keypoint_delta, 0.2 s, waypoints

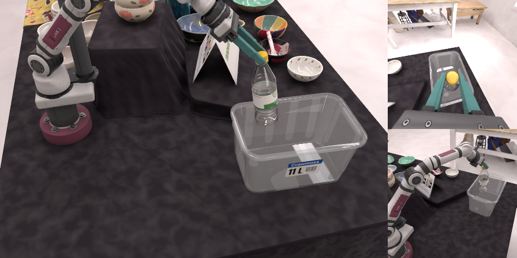R 157 547 828, 73 67 -11, -15 0 -99, 31. Camera 966, -1 69 72, 100 1 0

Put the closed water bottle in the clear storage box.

R527580495484515498485515507
